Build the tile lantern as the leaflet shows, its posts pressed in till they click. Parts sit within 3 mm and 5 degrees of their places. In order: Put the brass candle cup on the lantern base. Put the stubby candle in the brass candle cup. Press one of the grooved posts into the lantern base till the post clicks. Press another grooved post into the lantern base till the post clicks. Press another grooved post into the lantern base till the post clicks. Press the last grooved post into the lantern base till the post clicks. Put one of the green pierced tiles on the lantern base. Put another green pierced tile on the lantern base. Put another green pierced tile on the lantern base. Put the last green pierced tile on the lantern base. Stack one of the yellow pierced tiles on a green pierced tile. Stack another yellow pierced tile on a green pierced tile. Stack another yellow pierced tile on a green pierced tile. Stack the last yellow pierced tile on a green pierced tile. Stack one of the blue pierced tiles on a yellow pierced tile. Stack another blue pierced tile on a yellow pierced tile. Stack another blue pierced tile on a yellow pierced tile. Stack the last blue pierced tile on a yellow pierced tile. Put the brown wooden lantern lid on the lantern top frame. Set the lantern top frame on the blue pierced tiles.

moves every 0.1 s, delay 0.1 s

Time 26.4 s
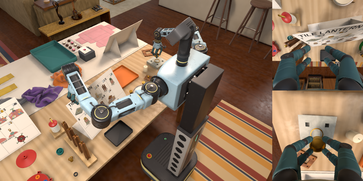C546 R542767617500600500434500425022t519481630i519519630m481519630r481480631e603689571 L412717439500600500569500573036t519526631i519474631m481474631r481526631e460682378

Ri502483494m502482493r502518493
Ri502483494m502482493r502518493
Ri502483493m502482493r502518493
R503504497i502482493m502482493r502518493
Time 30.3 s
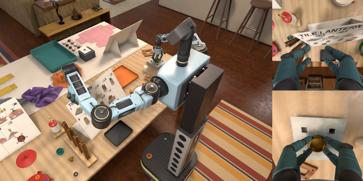C546 R544781617500600500434500425029t519478630i519523631m481523631r481477631e601695570 L412717438500600500569500573036t519526631i519474631m481474631r481526631e460682378

Rt500493500i500507500m500507500r500493500
Rt500498500i500503500m500503500r500497500
hold
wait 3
R502494498
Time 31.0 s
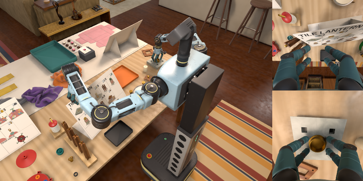C546 R544781617500600500433500425044t519470630i519530631m481530631r481470631e601695570 L412717438500600500569500573036t519526631i519474631m481474631r481526631e460682378

R502485498
R496475493
R487468484
R473470471
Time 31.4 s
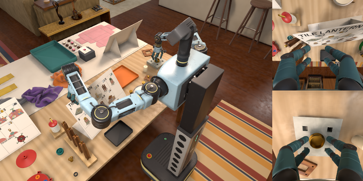C546 R543775616500600500433500425044t519470630i519530631m481530631r481470631e602693570 L412717439500600500569500573036t519526631i519474631m481474631r481526631e460682378

R459479459
R452489452
R451495451
R457497456e459501498
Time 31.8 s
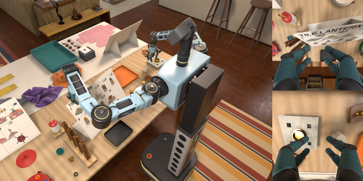C546 R529768603500600500433501425044t519470630i519530631m481530631r481470631e599690571 L412717438500600500569500573036t519526631i519474631m481474631r481526631e460682378

R465499464e461502497
R476502474e469503496 L503500499
R487506485
R496509493
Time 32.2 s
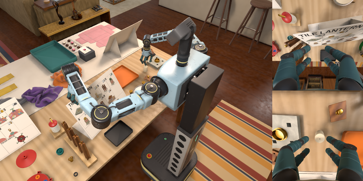C546 R516768591501600500433501425044t519470630i519530631m481530631r481470631e590689570 L412717438500600500569500573036t519526631i519474631m481474631r481526631e460682378

R501511497
R503510498
hold
R502503499
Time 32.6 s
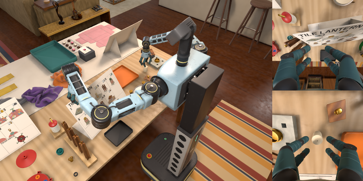C546 R516771590500600500433500425044t519470630i519530631m481530631r481470631e588690570 L412717438500600500569500573036t519526631i519474631m481474631r481526631e460681378

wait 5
R503500499
hold
hold
hold
R503507500t499501500i500497500m500497500r500503500
R503514500t499505500i500492499m500492499r500509499
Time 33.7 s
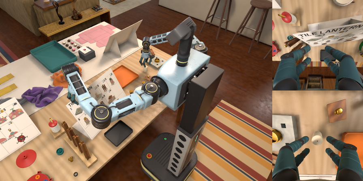C546 R516772590500600500433500425044t519470630i519530631m481530631r481470631e588691570 L412717438500600500569500573036t519526631i519474631m481474631r481526631e460681378

R503522500t500501500i500497500m500497500r500503500
R503526499t500506500i500492499m500492499r500509499
R503524498t500499501i500503501m500503501r500497501
R503519498
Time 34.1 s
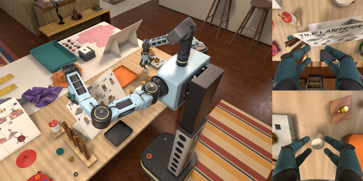C546 R516779590500600500433500425033t519474631i519524630m481524630r481476630e587693569 L412717438500600500569500573036t519526631i519474631m481474631r481526631e460681378

R503511499
hold
Ri500501500m500501500r500499500
hold
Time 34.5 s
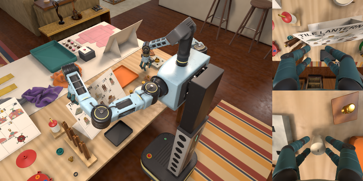C546 R516783590500600500433500425039t518472631i519528631m481528631r481472631e586696569 L412717438500600500569500573036t519526631i519474631m481474631r481526631e460681378

hold
Rt500506500i500495500m500495500r500506500
hold
Rt500506500i500495500m500495500
Rt500506500i500495500m500495500r500506500
Rt500506500i500495500m500495500r500506500
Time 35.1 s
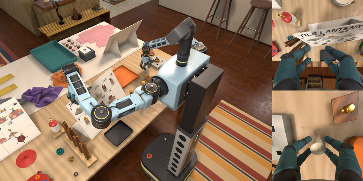C546 R516783590500600500433500425030t518478631i519524631m481524631r481477631e586696569 L412717438500600500569500573036t519526631i519474631m481474631r481526631e460681378

Rt500506500i500495500m500495500r500506500
R502500499t500506500i500495500m500495500r500506500
Rt500506500i500495500m500499500r500501500
Rt500500499i500498500
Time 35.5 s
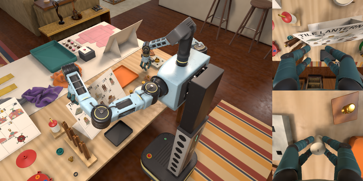C546 R516783590500600500433500425018t518484632i519519631m481520631r481482632e586696569 L412717438500600500569500573036t519526631i519474631m481474631r481526631e460681378

Rt500504498i500494498m500492497r500508497
Rt500508496i500489495m500486495r500514494
Ri500489496r500514495
hold
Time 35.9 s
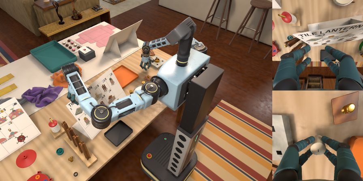C546 R516783590500600500433500425014t519486631i519517631m481519631r481484631e586696569 L412717438500600500569500573036t519526631i519474631m481474631r481526631e460681378

Rm500486496
Rm500486495r500513495
Ri500490496
Rm500485495r500514495
hold
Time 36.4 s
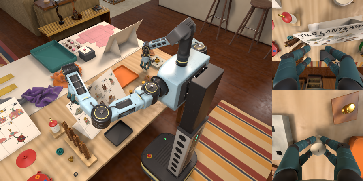C546 R516783590500600500433500425010t519488630i519515630m481519631r481484631e586696569 L412717438500600500569500573036t519526631i519474631m481474631r481526631e460681378

R502495499t500506498i500490496m500484494r500515494
R502486499500500501500t500507497i500489496m500483493r500517493
R508473504
R519462514
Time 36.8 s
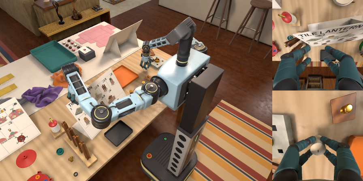C546 R516780590500600500434500425010t519488630i519514630m481518631r481484631e586695569 L412717438500600500569500573036t519526631i519474631m481474631r481526631e460681378

R531459527t499508497i500488495
R544464538
R550474544
R551483545
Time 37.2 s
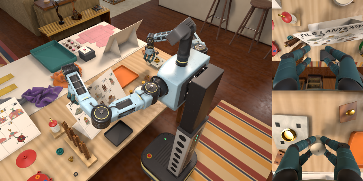C546 R526767600499600500434499425010t519488630i519514630m481518631r481484631e596689571 L412717438500600500569500573036t519526631i519474631m481474631r481526631e460681378

R546490540
R539494533
R529498523
R518503514
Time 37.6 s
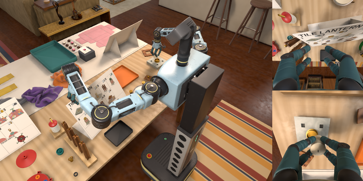C546 R541763614499600499434499425010t519488630i519514630m481518631r481484631e605688571 L412717439500600500569500573036t519526631i519474631m481474631r481526631e460681378

R510507506
R504509501
R502508498
hold
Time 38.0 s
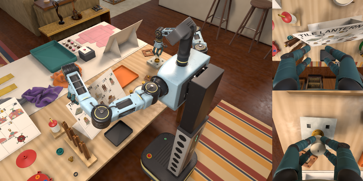C546 R544766617499600500434499425010t519488630i519514630m481518631r481484631e606689570 L412717439500600500569500573036t519526631i519474631m481474631r481526631e460681378

R502503498
hold
hold
hold
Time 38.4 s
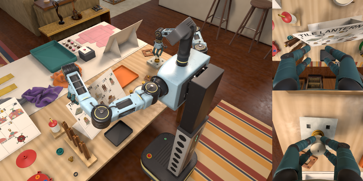C546 R544767617499600500433499425010t519488630i519514630m481518631r481484631e605690570 L412717439500600500569500573036t519526631i519474631m481474631r481526631e460681378

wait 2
Rt499507498i501488496m501483494r501517493
hold
R501500497
Ri501488495m501483493r501518492
Ri501488495m501483493r501518493
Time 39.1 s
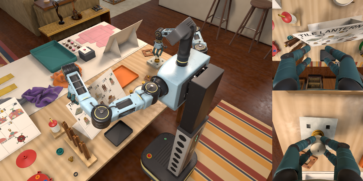C546 R544767617499600500433499425010t519488630i519514630m481518631r481484631e605690570 L412717439500600500569500573036t519526631i519474631m481474631r481526631e460681378

Ri501488495m501483493r501518493
Ri501488495m501483493r501518493
Ri501488495m501483493r501518492
R502501498i501488495m501483493r501518492
R502505498i501488495m501483493r501518492
R502510498i501488495m501483493r501518492
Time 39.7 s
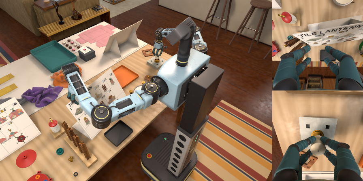C546 R544767617499600500434499425010t519488630i519514630m481518631r481484631e605690570 L412717439500600500569500573036t519526631i519474631m481474631r481526631e460681378

R503514498i501488495m501483493r501518492
R503515498i501488495m501483493r501518492
R502513499i501488495m501483493r501517492
R502512498i502488495m501483493r501518492
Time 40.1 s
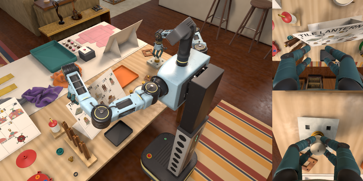C546 R544771617499600500434499425010t519488630i519514630m481518631r481484631e604691570 L412717439500600500569500573036t519526631i519474631m481474631r481526631e460681378

R502511498i502488495m502483493r502517492
R502509498i502488495m502483493r502517493
R502506498i502488495m502483493r502517493
Ri502488495m502483493r502517493
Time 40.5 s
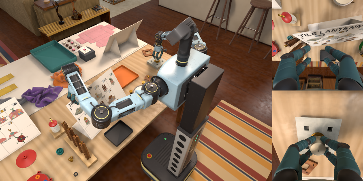C546 R544775617499600500433499425010t519488630i519514630m481518631r481484631e603693570 L412717439500600500569500573036t519526631i519474631m481474631r481526631e460681378

Ri502488495m502483493r502517493
Ri502488495m502483493r502518493
Ri502488495m502483493r502518493
R502501499500500499500t499505498i501491497m501487495r501513495 L500501499
Rt500502500i500497499m500495499r500505499 L495501494
Rt500499500i500501500m500501500r500499500 L488500487
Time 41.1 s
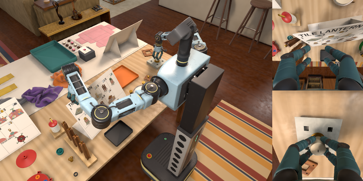C546 R544775617499600500433499425010t519488630i519514630m481518631r481484631e603693570 L412717438500600500569500573036t519526631i519474631m481474631r481526631e460681378

R502500498t500497500i500503500m500503500r500497500 L476500476
Rt500495500i500505500m500505500r500495500 L465500467
Rt499484500i500514500m500513500r500487500 L456501459
R501499498t499485500i500515500m500514499r500487499 L452502455500501501500
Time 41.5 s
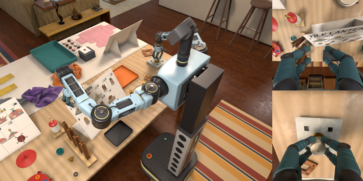C546 R544775617500600500433500425016t519485631i519517630m481522631r481481631e603693570 L404717432501600500569500573036t519526631i519474631m481474631r481526631e460682378

R501491498t500490500i500509500m500507500r500493500e486498501 L457510458
R502482497t500497500i500502500m500499500e490493501 L465520464
R507470491r500501500 L479528477
R514464481m500496500 L491530488
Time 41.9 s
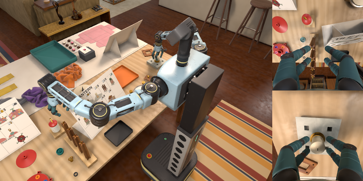C546 R544773617500600500434500425042t519472631i519529631m481532631r481471631e603691570 L389720418501600501569499572036t519526631i519474631m481474631r481526631e458682381

R524473464500500500500r500501500 L499525496
R533486449 L503518499
R539498440 L503512499
R540503438499500500500 L503510499
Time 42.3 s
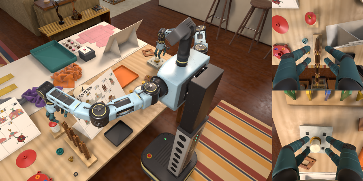C546 R550763607500600501433501425040t519472631i519528631m481528631r481472631e617687568 L386729415500600500569500572036t519526631i519474631m481474631r481526631e458683381

R537506441 L502507499
R534506447 L502506500
R529506455
R523505464 L502502500
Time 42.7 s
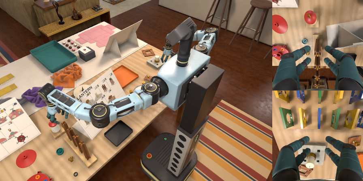C546 R562764587499600502433501425040t519472631i519528631m481528631r481472631e635687560 L386731414500600500569500572036t519526631i519474631m481474631r481526631e458684381

R517504474
R512503483
R507502491
hold
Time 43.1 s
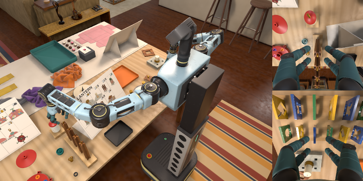C546 R569765577500600501433500425040t519472631i519528631m481528631r481472631e642687555 L386732415500600500569500572036t519526631i519474631m481474631r481526631e458684381

hold
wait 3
R502501500 L503500499
R503502500 L504500499
hold
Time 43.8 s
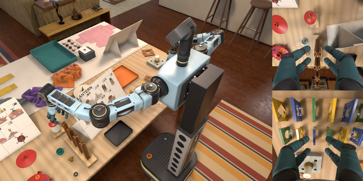C546 R569765576500600500433500425040t519472631i519528631m481528631r481472631e642687555 L386732415500600500569500572036t519526631i519474631m481474631r481526631e458684381

hold
hold
L503508500
L503516500
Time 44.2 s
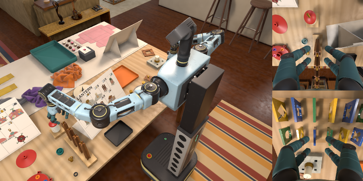C546 R570766576500600500433500425040t519472631i519528631m481528631r481472631e642687555 L386732415500600500569500572036t519526631i519474631m481474631r481526631e458684380

L503524500
L502527499
L502525499
L503520499
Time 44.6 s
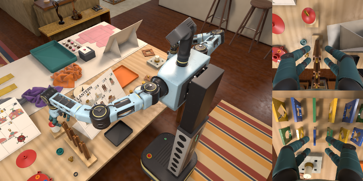C546 R570766576500600500433500425040t519472631i519528631m481528631r481472631e642687555 L386740415500600500569500572036t519526631i519474631m481474631r481526631e458685380

hold
L503505499
hold
hold
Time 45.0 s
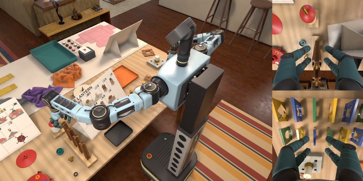C546 R570766576500600500433500425040t519472631i519528631m481528631r481472631e642687555 L386744415500600500569500572036t519526631i519474631m481474631r481526631e459686380

hold
Lm500509501r500491501
Lm500518495r500482495
L502500500m500518495r500482495
Lm500518493r500482493
Lm500517493r500483493
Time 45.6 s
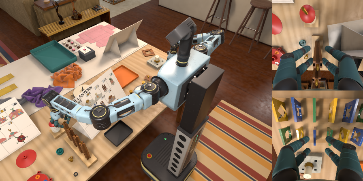C546 R570766576500600500433500425040t519472631i519528631m481528631r481472631e642687555 L386744415500600500569500572036t519526631i519474631m481484630r481516630e459686380

hold
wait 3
L502496499
L502491499
L502484499
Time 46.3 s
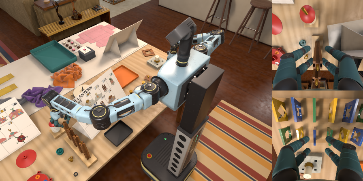C546 R569766576500600500433500425040t519472631i519528631m481528631r481472631e642687555 L386743415500600500569500572036t519526631i519474631m481484630r481516630e459686380

L502478499
L503465500
L504453500
L509446500
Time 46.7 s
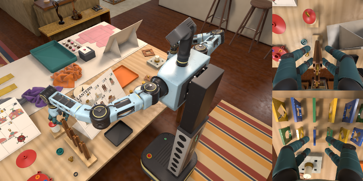C546 R569766576500600500433500425040t519472631i519528631m481528631r481472631e642687555 L386734415500600500569500572036t519526631i519474631m481484630r481516630e459685380

L516449499500498499500
L527465499500497499500
L536483498499495499500
L542495498499495499500
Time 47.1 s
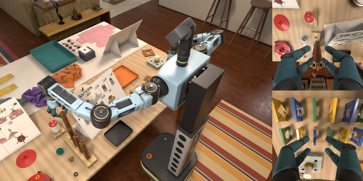C546 R570766576500600500433500425040t519472631i519528631m481528631r481472631e642687555 L392718415499600500568500574036t519526631i519474631m481484630r481515630e460682379

L545500499500495499500
L548501504500494499500
L551501511501492499500
L555501526501490499500
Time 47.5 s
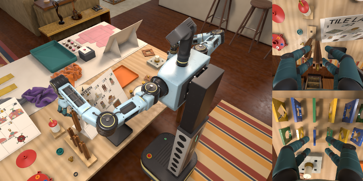C546 R570766576500600500433500425040t519472631i519528631m481528631r481472631e642687555 L407717416499600499563501578036t519526631i519474631m481484630r481515630e467683369

L558501540501488499500
L560501550500486498500
L561501554500486498500
L561502555501485498500
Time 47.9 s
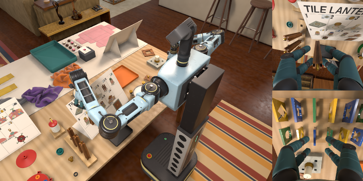C546 R570766576500600500433500425040t519472631i519528631m481528631r481472631e642687555 L426717430499600499551501586036t519526631i519474631m481484630r481515630e470683366

L561502555501486499500
Re490501507 L561502555501486499500e470494539
L562501555501486499500
L561501554501485499500
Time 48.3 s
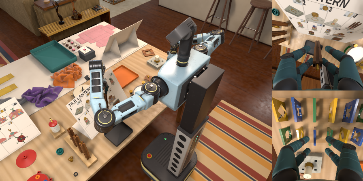C546 R570766576500600500433500425040t519472631i519528631m481528631r481472631e642687555 L446718449499600499536501593036t519526631i519474631m481484630r481515630e464683373

L562501554501485499500
L562501555501486498500
L561501554501486498500e477486576
L559501552501487499500e484485577
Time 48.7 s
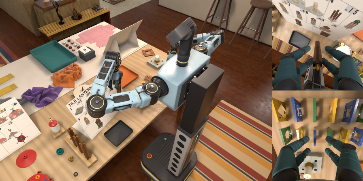C546 R570766576500600500433500425040t519472631i519528631m481528631r481472631e642687555 L466718469499600499519501598036t519526631i519474631m481484630r481515630e453679391

L554502547501487499500
L547501539501489499500
L538501531501491499500
L527501522501494499500
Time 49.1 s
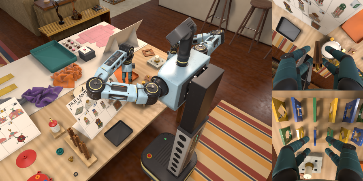C546 R570766577500600500433500425040t519472631i519528631m481528631r481472631e642688555 L483718485499600499504501600036t519526631i519474631m481484630r481515630e449673415

L518501514501496499500
L510501507
hold
L502501499
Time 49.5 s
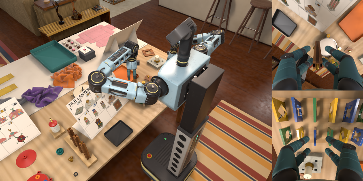C546 R570766577500600500433500425040t519472631i519528631m481528631r481472631e643687555 L489718491499600499500501600036t519526631i519474631m481484630r481515630e450672425

hold
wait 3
L500501498
hold
hold
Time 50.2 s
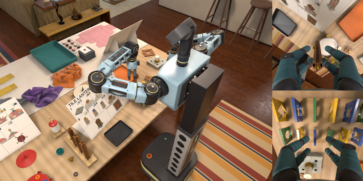C546 R570766577500600500433500425040t519472631i519528631m481528631r481472631e643687555 L489718491500600500500500600036t519526631i519474631m481484630r481515630e450672425

hold
hold
B501497494
B503493484
B505487472
